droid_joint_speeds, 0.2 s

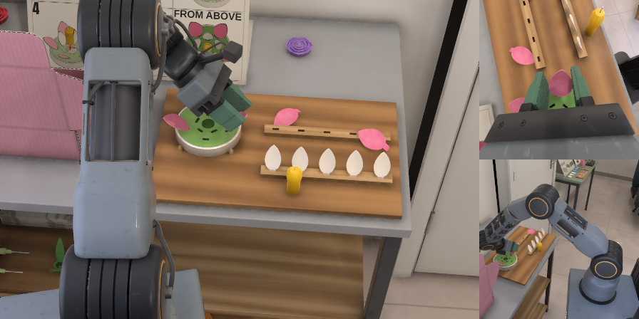R joints 10 49 91 -48 72 -53, 479 -213 85, -40 -65 -65, -90 39 18, 36. Torso joints 496. Camera -421 -69 1069, 63 -10 -77, -17 -99 0

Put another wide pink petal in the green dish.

[0.02, 0.02, -0.01, 0.04, -0.05, -0.04, 0.71, 0.000]
